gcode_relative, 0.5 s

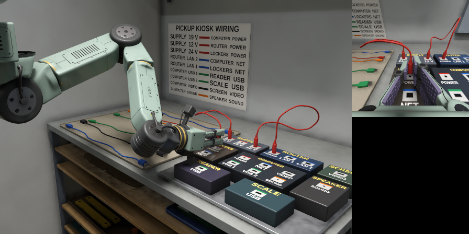R 682 -256 890, 98 0 -21, 0 -100 0, 11. Base. Camera 6 -833 1207, 64 71 -28, 74 -67 -1

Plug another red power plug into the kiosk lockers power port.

G91 G1 X-0.7 Y0.0 Z-7.5 A-0.1 B0.7 C0.0 S1.2
